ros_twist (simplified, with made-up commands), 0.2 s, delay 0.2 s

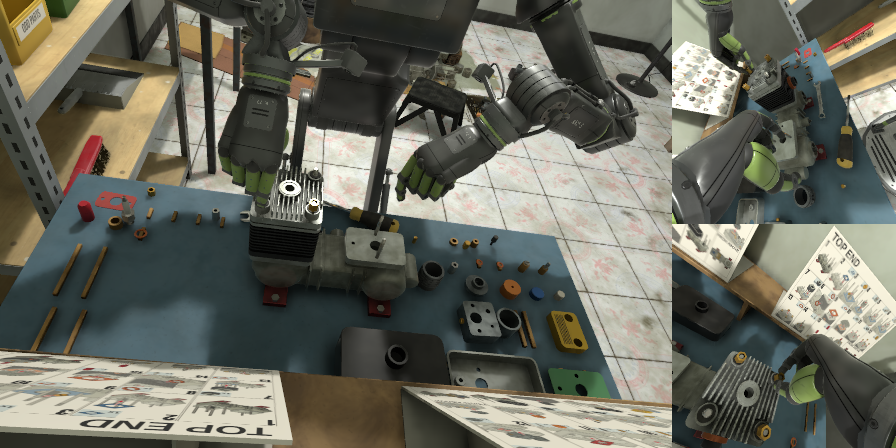R 465 -182 226, 0 0 -100, 100 -7 0, 2, tips 14 35 124, 16 60 126, 7 45 63, -10 43 56, -22 42 51. L 371 73 182, -1 0 -100, -31 95 0, 39, tips 15 -10 124, 15 -84 125, 7 -43 74, -10 -40 66, -21 -39 60. Base. Camera 892 -154 662, -66 13 -74, -1 98 18

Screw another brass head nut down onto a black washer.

right_twist: {linear: {x: 0.001, y: -0.007, z: -0.004}, angular: {x: -0.02, y: 0.01, z: 1.56}}
right_gripper: {position: 0.012}
right_thumb: {thumb_x: -0.002, thumb_y: -0.015, thumb_z: 0.000}
right_index: {index_x: -0.004, index_y: 0.012, index_z: 0.001}
right_middle: {middle_x: 0.000, middle_y: 0.000, middle_z: 0.021}
right_ring: {ring_x: 0.001, ring_y: -0.011, ring_z: 0.031}
right_little: {little_x: -0.003, little_y: -0.001, little_z: 0.011}
left_twist: {linear: {x: -0.002, y: -0.003, z: 0.001}, angular: {x: 0.00, y: 0.00, z: 0.00}}
left_gripper: {position: 0.039}
left_thumb: {thumb_x: 0.000, thumb_y: 0.000, thumb_z: 0.000}
left_index: {index_x: 0.000, index_y: 0.000, index_z: 0.000}
left_middle: {middle_x: 0.000, middle_y: 0.000, middle_z: 0.000}
left_ring: {ring_x: 0.000, ring_y: 0.000, ring_z: 0.000}
left_little: {little_x: 0.000, little_y: 0.000, little_z: 0.000}
cmd_vel: {linear: {x: 0.000, y: 0.000}, angular: {z: 0.00}}
